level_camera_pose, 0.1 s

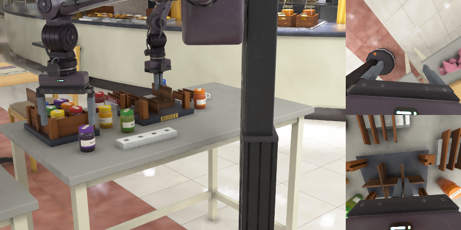R -72 473 1963, 1 100 0, 79 0 61, 5. L -268 342 1087, 0 100 0, -99 0 10, 110. Base. Camera 586, -1 29 96, 100 2 0
R482618741501600500579500561005 L433585522500600500401500510110 B500500500

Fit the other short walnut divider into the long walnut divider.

R482621741501600499579500561000
